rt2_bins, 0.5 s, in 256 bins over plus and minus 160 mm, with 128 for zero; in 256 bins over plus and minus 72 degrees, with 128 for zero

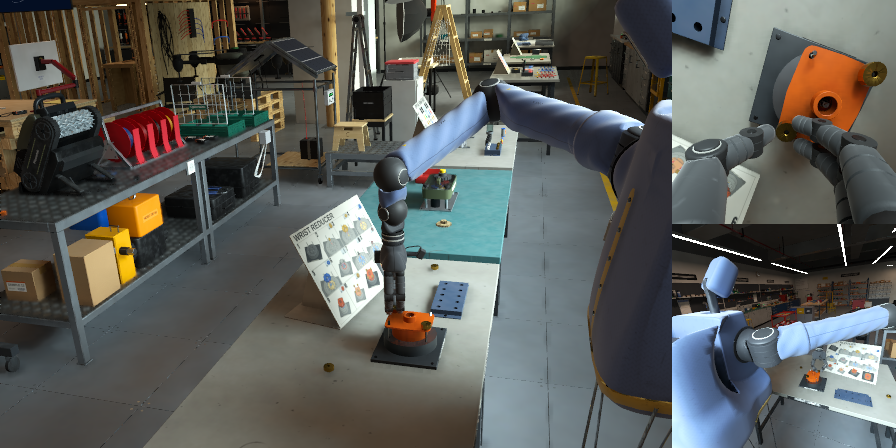R 640 -328 104, 0 0 -100, -28 96 0, 21, tips 0 -23 176, 15 19 177, -15 23 178. Base. Camera 282 1134 871, 31 -89 -33, -95 -31 -5

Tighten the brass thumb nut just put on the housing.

0 128 128 126 128 128 138 226 128 128 128 128 132 130 128 121 129 128 128 128
